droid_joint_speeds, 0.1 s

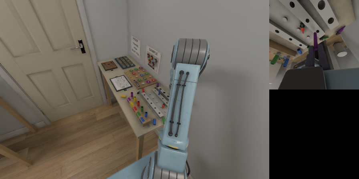R joints 40 33 -5 107 -14 56 -31, 388 -330 90, -12 7 -99, -50 -87 0, 10. Torso joints 491. Camera 15 147 663, 67 -34 -66, -45 -89 0

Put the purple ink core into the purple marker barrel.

[-0.36, -0.11, 0.04, -0.15, -0.06, 0.32, 0.27, 0.90, 0.000]
